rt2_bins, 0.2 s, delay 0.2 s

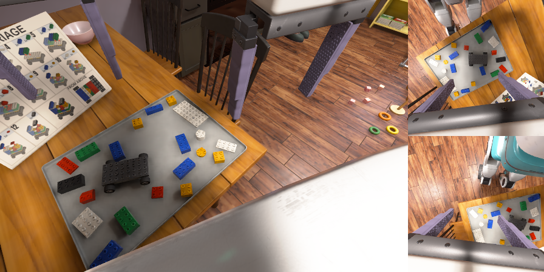R 305 -214 1078, 0 0 -100, 0 100 0, 128. L 459 84 1087, 0 0 -100, 0 100 0, 128. Base. Head -22 55. Camera 137 -26 1293, 53 -21 -82, -37 -93 0

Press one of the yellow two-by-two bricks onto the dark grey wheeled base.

0 128 128 128 128 128 128 0 128 128 128 128 128 128 0 134 129 144 128 128
